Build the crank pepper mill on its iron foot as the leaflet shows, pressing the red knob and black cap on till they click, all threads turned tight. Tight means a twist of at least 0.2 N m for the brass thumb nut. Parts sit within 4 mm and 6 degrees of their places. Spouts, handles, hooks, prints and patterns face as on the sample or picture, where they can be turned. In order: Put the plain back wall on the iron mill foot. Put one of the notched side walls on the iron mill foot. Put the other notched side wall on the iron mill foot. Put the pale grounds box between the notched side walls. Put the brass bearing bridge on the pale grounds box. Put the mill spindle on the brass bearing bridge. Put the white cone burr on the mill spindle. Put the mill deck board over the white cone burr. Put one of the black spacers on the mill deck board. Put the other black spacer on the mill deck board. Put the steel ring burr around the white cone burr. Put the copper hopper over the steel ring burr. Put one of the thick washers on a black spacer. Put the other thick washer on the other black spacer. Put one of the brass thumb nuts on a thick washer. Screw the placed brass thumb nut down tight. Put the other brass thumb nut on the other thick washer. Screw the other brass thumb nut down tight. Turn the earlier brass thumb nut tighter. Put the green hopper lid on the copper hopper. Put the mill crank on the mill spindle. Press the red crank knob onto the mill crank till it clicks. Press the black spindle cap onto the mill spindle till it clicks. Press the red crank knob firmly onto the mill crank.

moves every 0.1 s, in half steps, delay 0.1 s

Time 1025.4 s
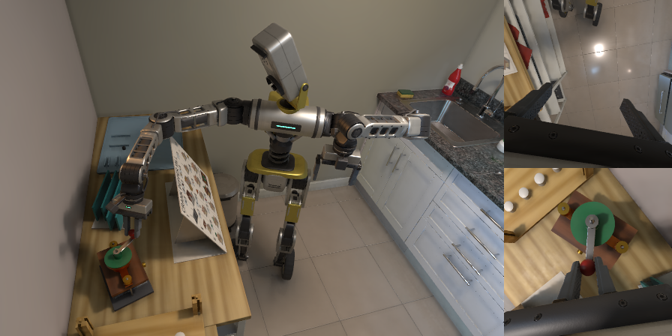C541 R422719412493594468402500519023e432672501 L584680447500600500599500487110e649638475

Re495496509
R502500501
hold
hold
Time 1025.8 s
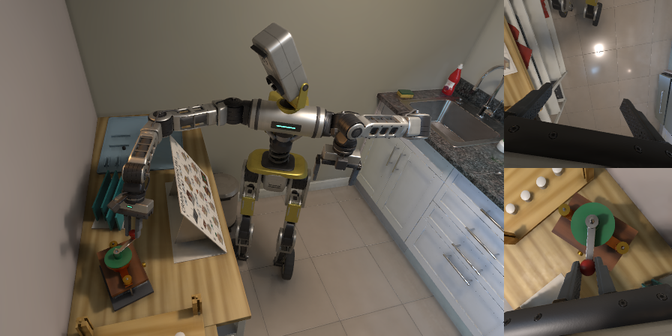C541 R423720412493593465402499519023e431671503 L584680447500600500599500487110e649637475

hold
hold
R500500500500500500510
hold
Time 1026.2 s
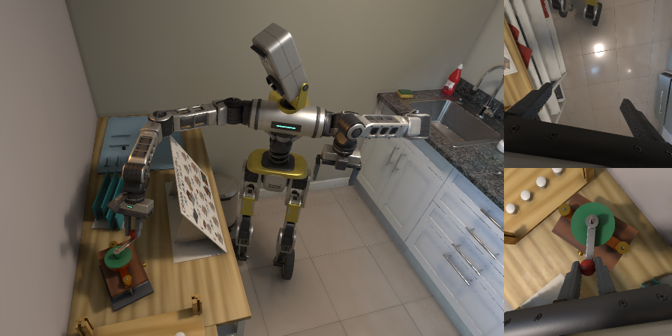C541 R423720412493593465402499519023e431671503 L584680447500600500599500487110e649637475

hold
hold
R499490502
R499476502
R500460500
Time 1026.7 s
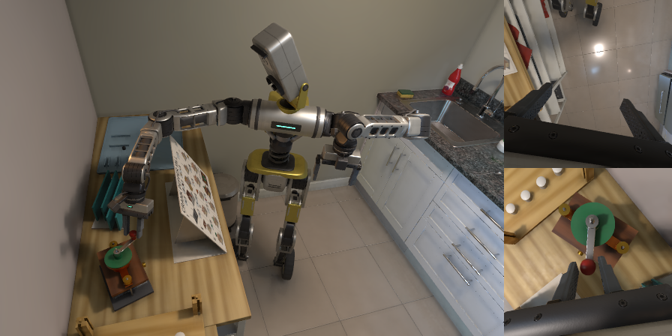C541 R423719412493593465402499519033e431671503 L584680447500600500599500487110e649637475

R500452500
R500460500
hold
R501496498
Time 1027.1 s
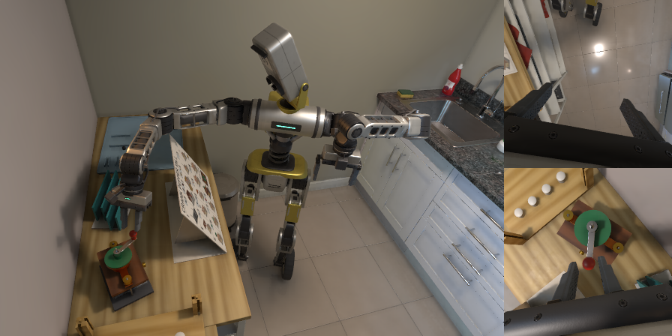C541 R422710412493593465402499519033e431668503 L584680447500600500599500487110e649637475

hold
hold
hold
B500500498
B500500496
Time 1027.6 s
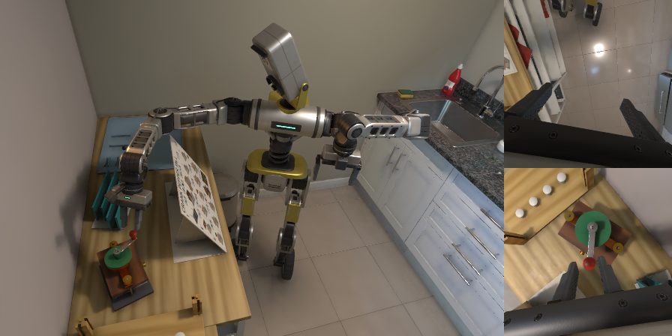C541 R423710412493593465402499519033e431668502 L584680447500600500599500487110e649637475

B500500495
B500500493
B500500492
B500500490
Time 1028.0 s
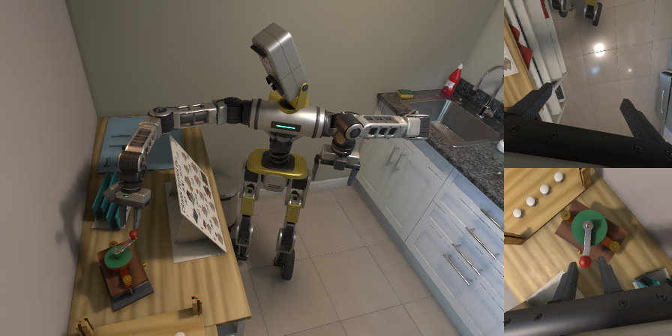C541 R421710414492593465402499520033e431668504 L582680447500600500599500486110e648637473

B500500489
B500500487
B500500486
B500500485
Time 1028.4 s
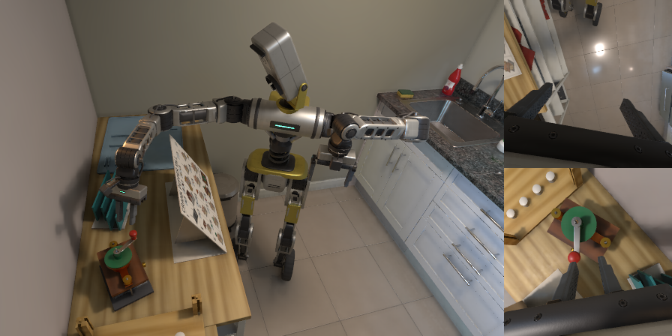C541 R416710418491593465403499524033e430668508 L579680446500600500598500483110e646637470

B500500484
B500500483
B500500483
B500500482
